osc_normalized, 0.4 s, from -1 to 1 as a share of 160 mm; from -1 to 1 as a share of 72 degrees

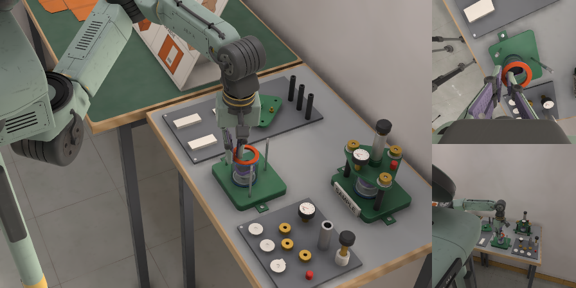R 569 -152 98, -1 3 -100, 91 -42 -2, 9. Base. Camera 64 -927 1005, 37 62 -69, 86 -50 1

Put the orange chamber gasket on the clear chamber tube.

[-0.001, 0.000, -0.002, 0.001, -0.002, -0.001, 0.68, 0.000, 0.000, 0.000]
